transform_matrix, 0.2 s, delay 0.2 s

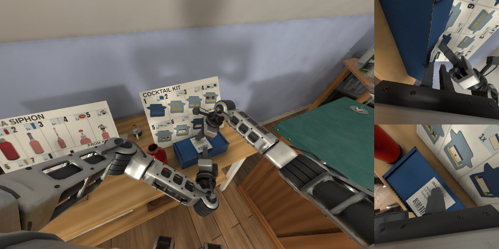R 500 -1 86, -2 42 -91, 100 5 0, 0. L 420 -36 98, 97 -1 -23, 23 13 97, 14. Base. Camera 119 9 569, 69 8 -72, 11 -99 0
right matrix: -0.044 0.999 -0.016 0.500 0.905 0.047 0.422 -0.001 0.423 0.004 -0.906 0.086; gripper: 0.000
left matrix: -0.023 0.227 0.974 0.420 0.992 0.128 -0.006 -0.036 -0.126 0.965 -0.229 0.098; gripper: 0.014
base: 0.000 0.000 0.000

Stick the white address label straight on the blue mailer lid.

right matrix: -0.042 0.999 -0.019 0.500 0.907 0.046 0.420 -0.001 0.420 0.001 -0.907 0.081
left matrix: -0.024 0.228 0.973 0.381 0.992 0.128 -0.006 -0.034 -0.126 0.965 -0.229 0.120
